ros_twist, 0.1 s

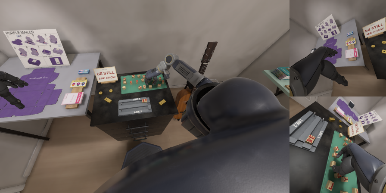R 481 -316 884, 0 0 -100, 57 82 0, 17, tips 15 25 124, 15 70 126, 6 43 74, -10 40 66, -22 39 60. L 511 263 1141, 0 0 -100, -100 0 0, 96, tips 15 12 123, 21 -106 124, 4 -106 125, -13 -107 122, -28 -104 102. Base. Head -31 57. Camera 94 -36 1447, 47 -28 -84, -51 -86 0

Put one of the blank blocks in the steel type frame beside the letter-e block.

right_twist: {linear: {x: 0.017, y: -0.019, z: -0.035}, angular: {x: 0.09, y: -0.01, z: 0.27}}
right_gripper: {position: 0.017}
right_thumb: {thumb_x: 0.000, thumb_y: 0.000, thumb_z: 0.000}
right_index: {index_x: 0.000, index_y: 0.000, index_z: 0.000}
right_middle: {middle_x: 0.000, middle_y: 0.000, middle_z: 0.000}
right_ring: {ring_x: 0.000, ring_y: 0.000, ring_z: 0.000}
right_little: {little_x: 0.000, little_y: 0.000, little_z: 0.000}
left_twist: {linear: {x: 0.000, y: 0.000, z: 0.000}, angular: {x: 0.00, y: 0.00, z: 0.00}}
left_gripper: {position: 0.096}
left_thumb: {thumb_x: 0.000, thumb_y: 0.000, thumb_z: 0.000}
left_index: {index_x: 0.000, index_y: 0.000, index_z: 0.000}
left_middle: {middle_x: 0.000, middle_y: 0.000, middle_z: 0.000}
left_ring: {ring_x: 0.000, ring_y: 0.000, ring_z: 0.000}
left_little: {little_x: 0.000, little_y: 0.000, little_z: 0.000}
cmd_vel: {linear: {x: 0.000, y: 0.000}, angular: {z: 0.00}}
head: {pan: 0.00, tilt: 0.00}
